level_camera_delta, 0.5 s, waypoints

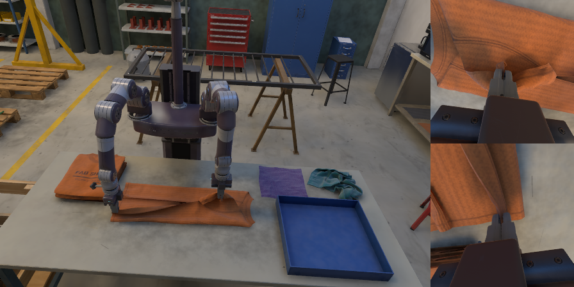R -428 1085 937, 0 100 0, -4 0 -100, 5. L 74 1030 1000, 0 100 -1, -100 0 -2, 4. Base. Camera 1952, 3 58 81, 100 -5 0

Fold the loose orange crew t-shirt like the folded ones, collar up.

R500500500500500500501 L498439439500500500502 B500500500
